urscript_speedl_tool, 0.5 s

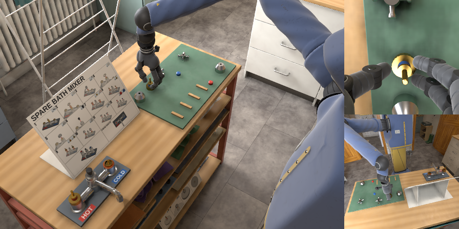R -116 1144 1243, 1 100 0, 81 0 -59, 31, tips 0 -28 177, 15 26 178, -15 26 178. Base. Camera 1192, -1 74 67, 100 1 0

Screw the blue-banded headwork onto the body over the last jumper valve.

speedl(in_tool([-0.001, -0.001, 0.001, 0.00, 0.00, 0.00]), a=5)
rq_move(219)
set_thumb([0.000, 0.011, 0.000])
set_index([0.000, -0.010, 0.000])
set_middle([0.000, -0.010, 0.000])
set_base([0.000, 0.000, 0.000])
